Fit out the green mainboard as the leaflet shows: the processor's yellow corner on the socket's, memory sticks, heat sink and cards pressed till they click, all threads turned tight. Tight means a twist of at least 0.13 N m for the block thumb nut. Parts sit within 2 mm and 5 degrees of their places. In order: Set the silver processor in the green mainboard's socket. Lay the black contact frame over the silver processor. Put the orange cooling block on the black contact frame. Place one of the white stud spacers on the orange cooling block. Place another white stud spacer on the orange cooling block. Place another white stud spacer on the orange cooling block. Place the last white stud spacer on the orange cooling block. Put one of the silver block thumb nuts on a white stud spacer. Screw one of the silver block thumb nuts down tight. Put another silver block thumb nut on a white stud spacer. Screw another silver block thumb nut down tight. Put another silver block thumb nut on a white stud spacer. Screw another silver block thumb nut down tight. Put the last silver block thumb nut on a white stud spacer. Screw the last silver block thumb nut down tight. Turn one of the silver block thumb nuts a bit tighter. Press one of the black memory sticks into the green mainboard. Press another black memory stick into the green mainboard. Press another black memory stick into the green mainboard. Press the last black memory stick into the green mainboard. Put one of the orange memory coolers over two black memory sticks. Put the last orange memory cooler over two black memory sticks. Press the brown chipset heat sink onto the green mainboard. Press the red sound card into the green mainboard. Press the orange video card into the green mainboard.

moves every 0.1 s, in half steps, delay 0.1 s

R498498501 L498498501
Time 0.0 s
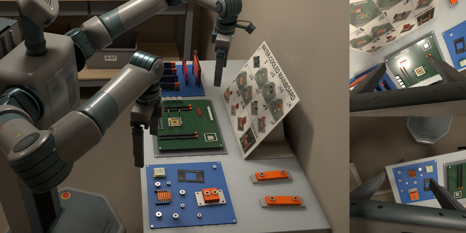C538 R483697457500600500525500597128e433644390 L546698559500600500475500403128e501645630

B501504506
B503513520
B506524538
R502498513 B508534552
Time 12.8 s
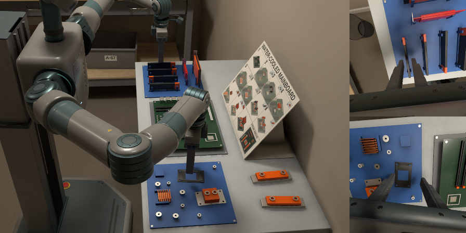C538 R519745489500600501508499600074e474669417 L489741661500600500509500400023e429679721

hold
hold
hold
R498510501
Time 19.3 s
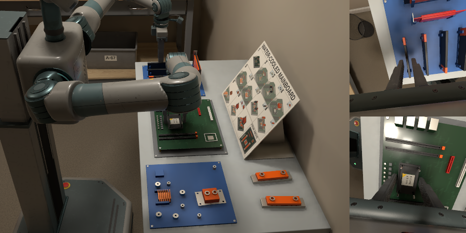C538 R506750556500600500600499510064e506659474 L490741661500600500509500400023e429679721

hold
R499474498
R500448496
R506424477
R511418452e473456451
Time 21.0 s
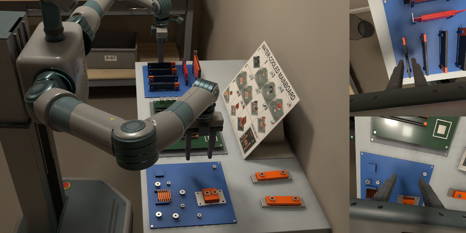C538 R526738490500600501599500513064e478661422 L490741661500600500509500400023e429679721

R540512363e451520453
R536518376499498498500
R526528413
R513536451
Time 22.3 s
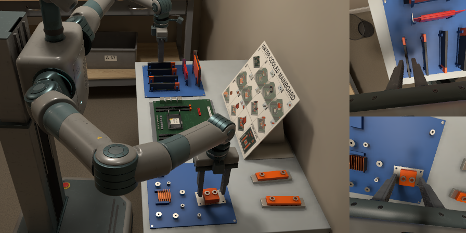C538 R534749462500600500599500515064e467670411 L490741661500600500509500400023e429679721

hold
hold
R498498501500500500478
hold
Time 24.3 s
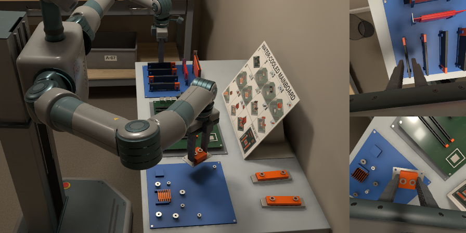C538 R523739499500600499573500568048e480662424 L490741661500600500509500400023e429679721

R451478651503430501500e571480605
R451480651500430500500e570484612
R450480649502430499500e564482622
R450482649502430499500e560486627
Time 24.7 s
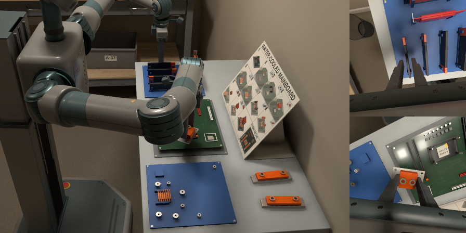C538 R515736526500600499538500592048e492658441 L490741661500600500509500400023e429679721

R452482643503432501500e552488629
R457488632501438502500e544496623
R467508595500454500500e532506594
R479526556502472499500
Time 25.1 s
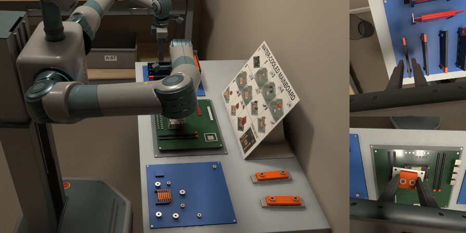C538 R507734551500600499499501600048e502655464 L490742661500600500509500400023e429679721

R490526521
hold
hold
hold
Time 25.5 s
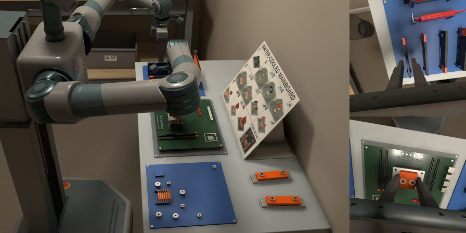C538 R506738555500600500490500600048e505658471 L490741661500600500509500400023e429679721

hold
R497500499
R499504498
R498508496
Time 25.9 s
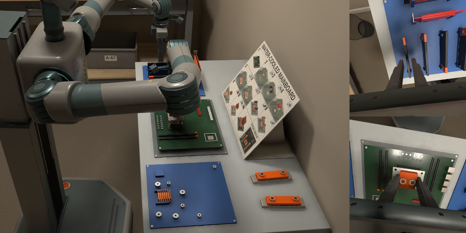C538 R506738556500600500490500600048e505658471 L490742661500600500509500400023e429679721

R499510498
R499510498
R499510498
R499508498
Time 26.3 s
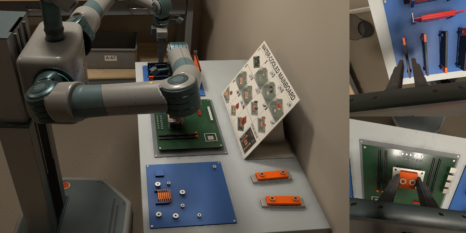C538 R506740555500600500490500600048e505659471 L490741661500600500509500400023e429679721

R496510497
R496510497
R496510497
R499510498
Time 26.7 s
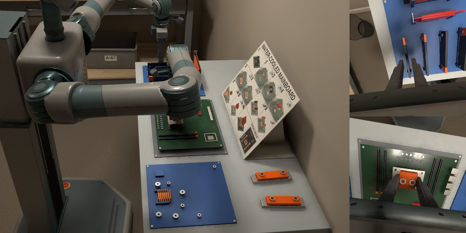C538 R506742555500600500490500600048e506661471 L490741661500600500509500400023e429679721

R499510498498500501500
R499510498
R497510499
R497510499
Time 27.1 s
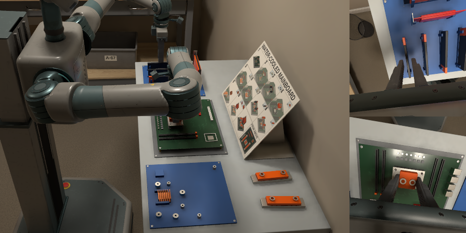C538 R506745555500600499491501600048e506662472 L490741661500600500509500400023e429679721

R497510499
R496506497
hold
hold
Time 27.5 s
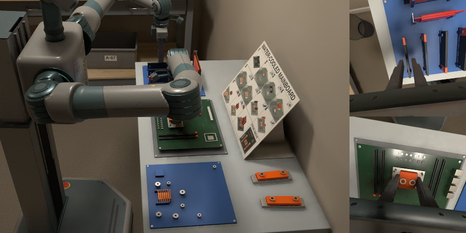C538 R506747555500600500491500600048e506664472 L490741661500600500509500400023e429679721

R499502498500500500510
R499502498500500500509
hold
hold
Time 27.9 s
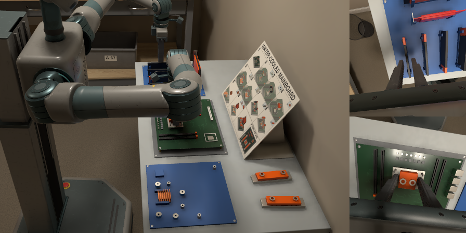C538 R506747555500600500491500600057e506664472 L490742661500600500509500400023e429679721

R496494497
R496472497
R498444496
R500416491500504500500e484446490
R503402479500508500469
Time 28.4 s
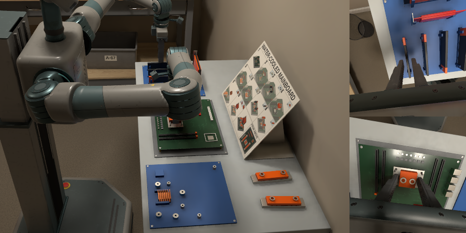C538 R506743555500600500490500600057e506662472 L490742661500600500509500400023e429679721

R508420440500522500500
R516450398500538500500
R520486362500550500500
R523506347500556500500e442510363
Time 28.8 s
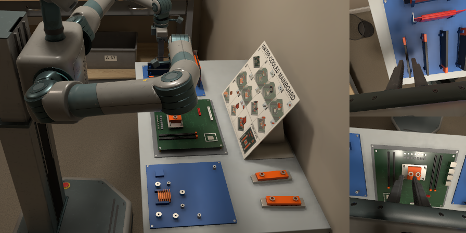C538 R507729547500600500502500600026e501653462 L489742662500600500509500400023e429679721

R523518342500560500500e434516365
R523520342500560500500e428522371
R523522342498560501500e424530377
R523522342498560501500e420532386
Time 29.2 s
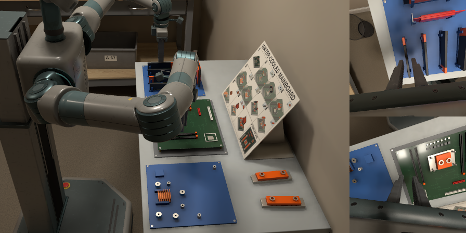C538 R512731520500600500537500593026e489656438 L490741661500600500509500400023e429679721

R523524342498560501500e416530397
R525522342499560498500
R525522342499558498500
R522522341497558499500
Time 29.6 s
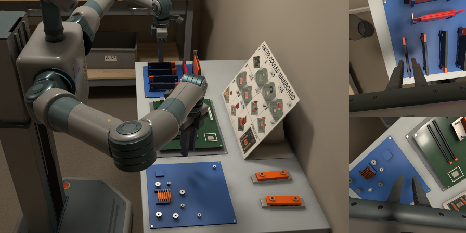C538 R516736492500600501568500574026e474661418 L490742661500600500509500400023e429679721

R523522342498558501500e424532438
R524522344498560501500e428528447
R524522349497558499500e434526455
R522526361497552499500e446526464
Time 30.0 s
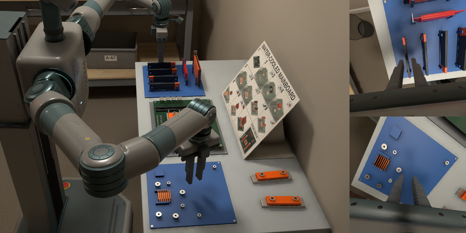C538 R521740465499600501589500545026e459668406 L490741661500600500509500400023e429679721

R514536399497538499500e463524476
R508542440499522498500e483520488
R503532476
hold
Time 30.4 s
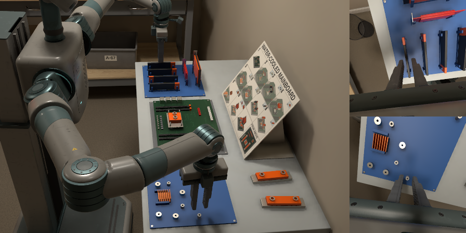C538 R524746445499600501598500521026e451672401 L489741661500600500509500400023e429679721

hold
hold
hold
hold
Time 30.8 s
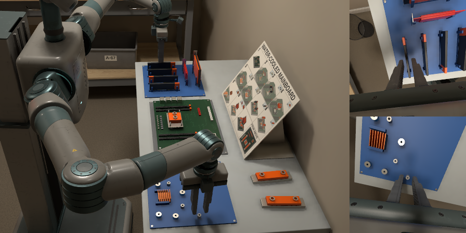C538 R524748444500600500598500520026e451673400 L490741661500600500509500400023e429679721

hold
R499498503
hold
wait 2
R498510501
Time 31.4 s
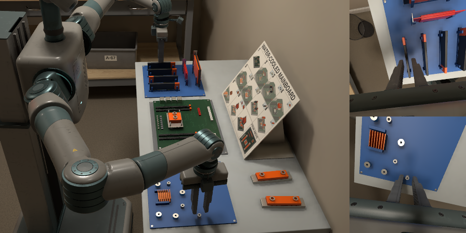C538 R524748445500600500598500520026e451673401 L490741661500600500509500400023e429679721

R498522501
R498532501
R497532499
R497522499
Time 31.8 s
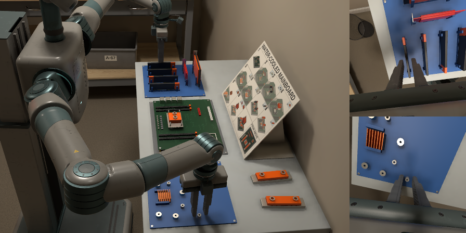C538 R524752445500600500598500520026e452674401 L490741661500600500509500400023e429679721

hold
hold
R498498501500500500483
hold
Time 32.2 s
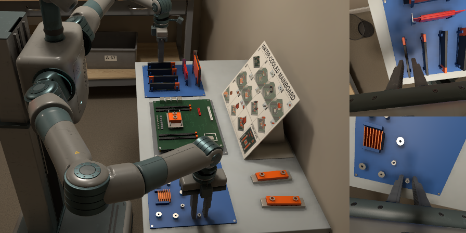C538 R524754445500600500598500520026e452675401 L490741661500600500509500400023e429679721

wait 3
R497498499500500500497
hold
R498498501500500500497
hold
hold
R498472505
R497448520
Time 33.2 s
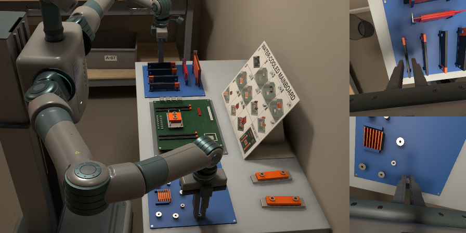C538 R524754445500600500598500520011e452675401 L490741661500600500509500400023e429679721

R492434560500502500500
R485442604500504500500e544464529
R482456637e566460545
R481466653500504500500e578460557
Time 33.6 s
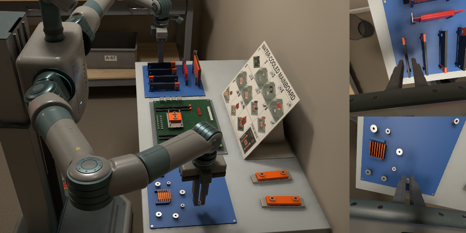C538 R523745453500600500598500519011e455671403 L489741661500600500509500400023e429679721

R479472658e585462567
R478472659500504500500e587460575
R478472659e590462585
R478474659503504501500e587462593
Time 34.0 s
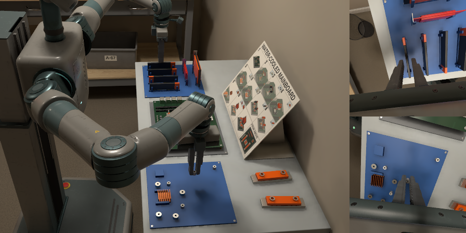C538 R520740481500600499599500517011e469664414 L490741661500600500509500400023e429679721

R479474658503504501500
R479474658503504501500
R479472658502504499500
R479474658502504499500e572462629
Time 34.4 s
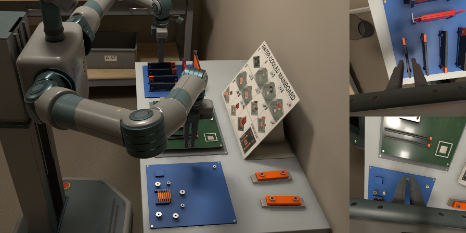C538 R517735509500600499599500514011e484657431 L490741661500600500509500400023e429679721

R478474657502504499500
R478474657
R478474657503504501500
R479480654e540478646
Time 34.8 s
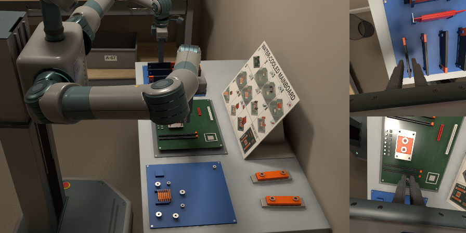C538 R514731537500600499599500512011e497650455 L490741661500600500509500400023e429679721

R482506637502504499500
R483538612
R488558569502502499500
R494560532
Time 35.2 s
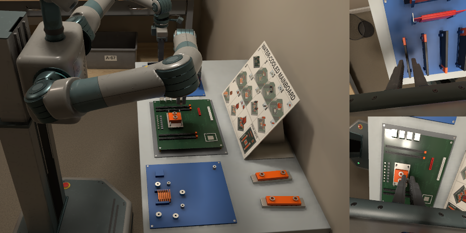C538 R511731562500600499600500510011e503648479 L490742661500600500509500400023e429679721

R499540507
hold
hold
hold
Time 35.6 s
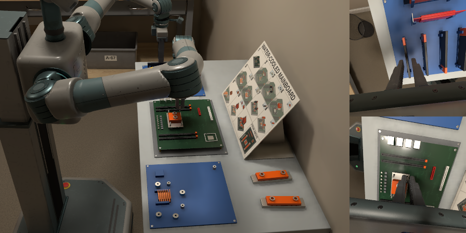C538 R510739566500600500600500509011e506653483 L490741661500600500509500400023e429679721

hold
hold
hold
R497500495
hold
